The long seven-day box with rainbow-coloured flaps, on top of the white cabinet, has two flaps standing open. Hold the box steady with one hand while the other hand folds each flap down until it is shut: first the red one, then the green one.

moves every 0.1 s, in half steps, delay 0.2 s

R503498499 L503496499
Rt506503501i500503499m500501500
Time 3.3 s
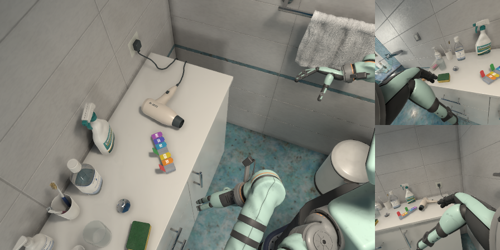C560 R582735412431551448436490576081t513490603i518589604m503590605e692751414 L499735319485594531593503538081t513510603i518411604m503411605e502717248

Rt531522501i501508497m500508499
Rt549548489i503521488m500519496
R502496496t542569472i504526481m500530487
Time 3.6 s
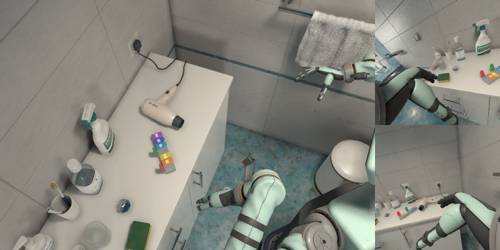C560 R582735412431551448436490576081t523495605i518592603m503592605e692751414 L499734319485594531593503538081t513510603i518411604m503411605e502717248

Rt509575460i504523481m500528483
Rt487555468m500515489
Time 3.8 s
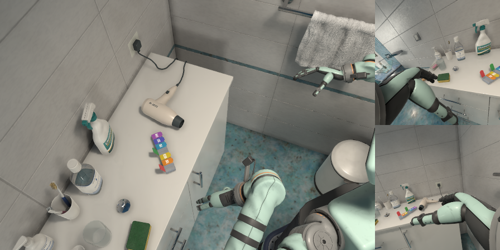C560 R582735412431551448436490576064t561531595i520607594m503609601e692751414 L499734319485594531593503538081t513510603i518411604m503411605e502717248

Rt485528482i501504496m500508493
Rt493509494i499500501
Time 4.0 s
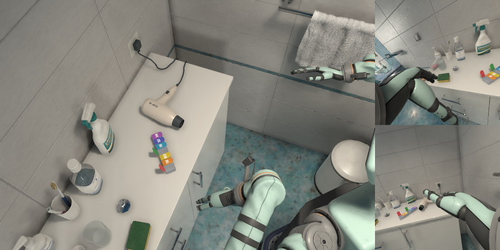C560 R582735412431551448435490576033t560575570i522617586m503624590e692751414 L499734319485594531593503538081t513510603i518411604m503411605e502717248

Rt497495505i494480515m500485510
Rt492482510i492451523m500439515
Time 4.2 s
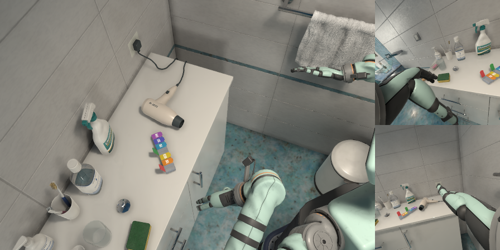C560 R582735412431551448435490576025t552584564i522617586m503626588e692751414 L499734319485594531593503538081t513510603i518411604m503411605e502717248

Rt482470510i494433517m501416487
Rt473463500i498446506m502432462
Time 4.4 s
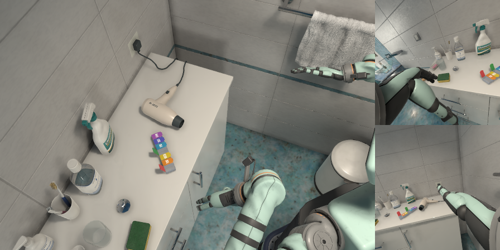C560 R582735412431551448435490576010t549578570i517598600m503604602e692751414 L499734319485594531593503538081t513510603i518411604m503411605e502717248

Rt476469493i500470498m502469461
Rt484480494
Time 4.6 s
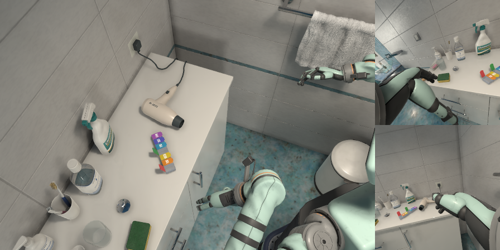C560 R582735412431551448435490576000t535558574i514555608m504543583e692751414 L499734319485594531593503538081t513510603i518411604m503411605e502717248

Rt492492497i500496499m500499494
Rt496498498i500497499m500500498 Lt500499500
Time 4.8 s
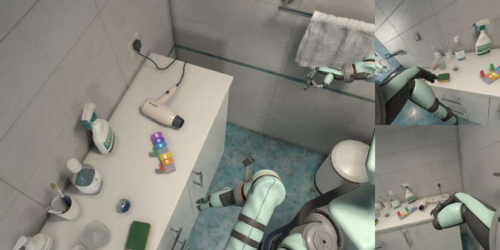C560 R582735412431551448435490576000t522540570i514544606m505537564e692751414 L499734319485594531593503538081t513510603i518411604m503411605e502717248

Rt498499499i500498499 L495502497503502499500t500494501i500506501m500506500
Rt499499499i500498499 L486510497509506500500t500489501i500511501m500512500
